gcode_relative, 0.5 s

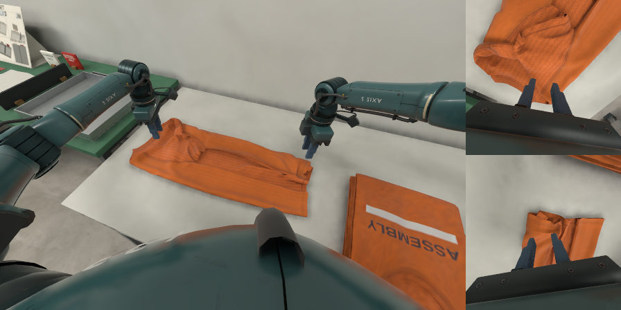R 559 -156 904, -6 -1 -100, -98 -18 6, 32. L 548 360 915, -3 -1 -100, -98 -18 3, 31. Base. Head 10 50. Camera 105 13 1379, 63 11 -77, 17 -98 0

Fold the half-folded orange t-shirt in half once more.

T1 G91 G1 X0.6 Y-10.5 Z-0.1 A0.6 B-0.7 C9.2 S34.6
T2 G91 G1 X-29.7 Y-68.8 Z9.0 A-1.2 B-1.9 C9.9 S34.5
